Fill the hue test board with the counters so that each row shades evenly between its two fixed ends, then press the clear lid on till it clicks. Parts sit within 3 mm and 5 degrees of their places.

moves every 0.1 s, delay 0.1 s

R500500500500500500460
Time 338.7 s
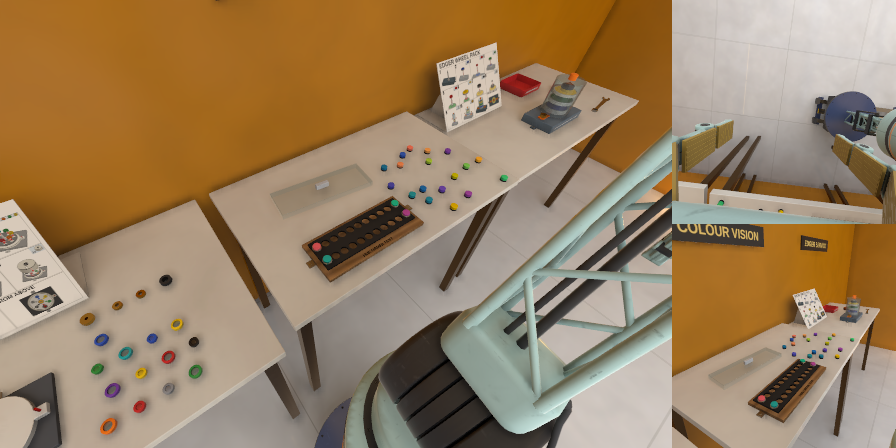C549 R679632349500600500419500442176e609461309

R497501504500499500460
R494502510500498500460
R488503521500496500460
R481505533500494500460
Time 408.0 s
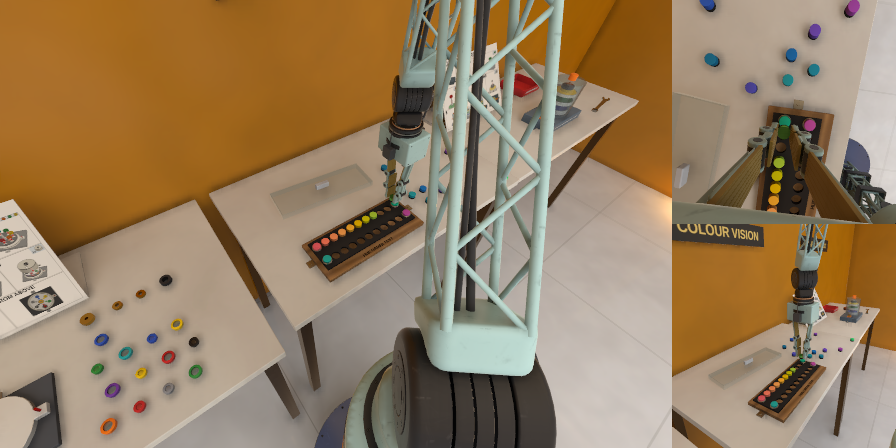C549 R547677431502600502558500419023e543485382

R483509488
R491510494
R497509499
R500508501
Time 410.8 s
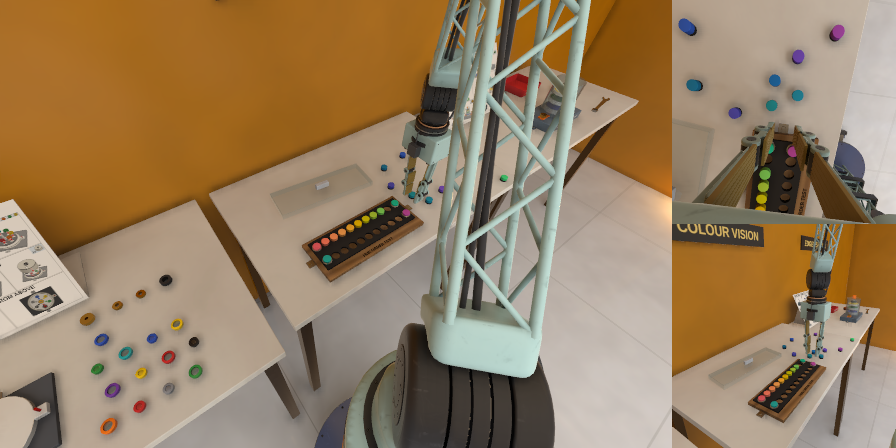C549 R568679436499600499558500419038e559489384

R554500521
R554501520
R554501521
R554501521
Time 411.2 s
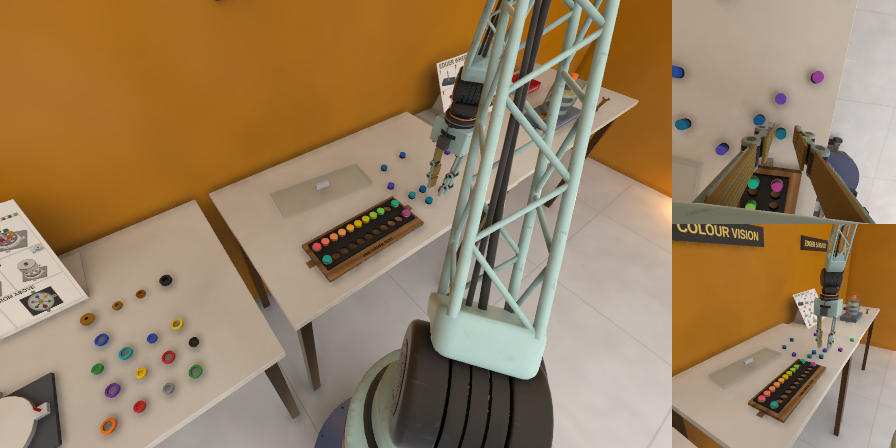C549 R591679445499600499558500419038e573495386

R554500521
R554501521
R554501521
R554501521
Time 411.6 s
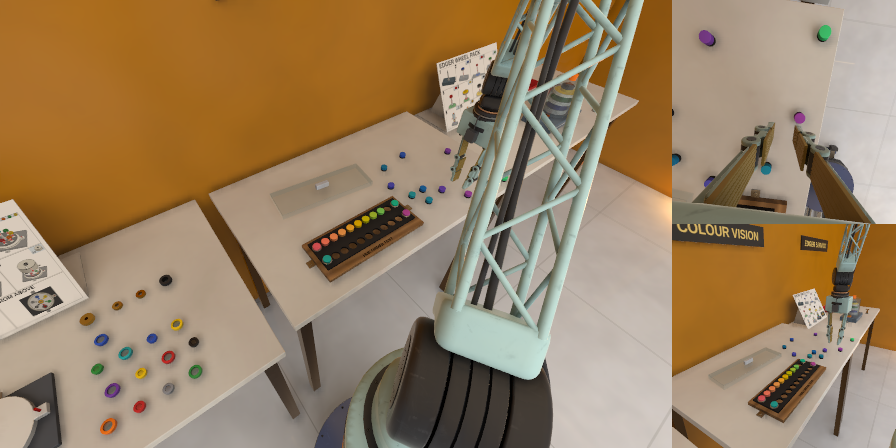C549 R614679454499600499558500419038e586502387

R554501521
R554501521
R554501521
R552504520
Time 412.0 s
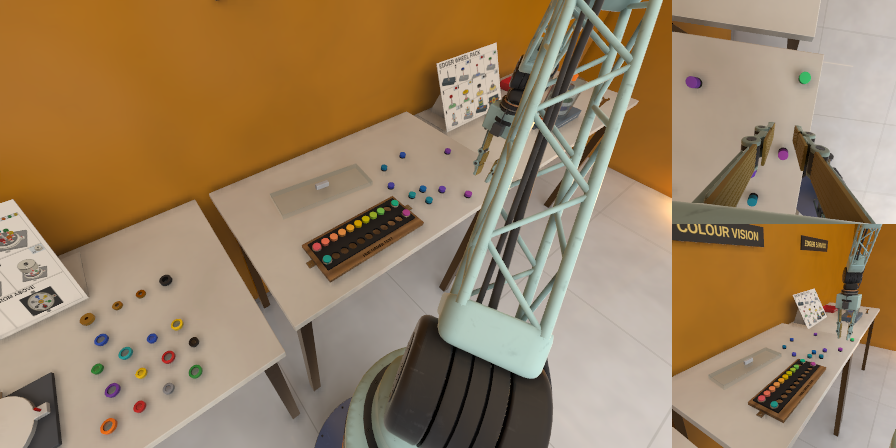C549 R636679463499600499558500419038e599511389

R548507519
R539511515
R528512512
R516511507
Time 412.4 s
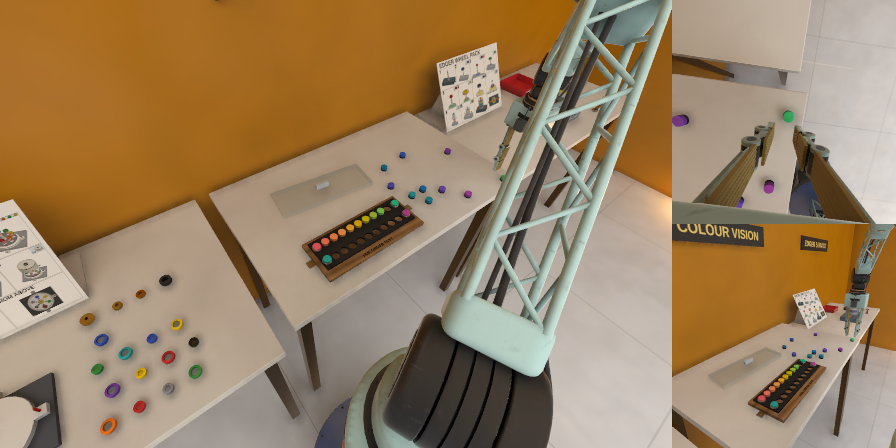C549 R656681470498600498558500419038e610524391

R507509503
R501505501
R499501501
hold
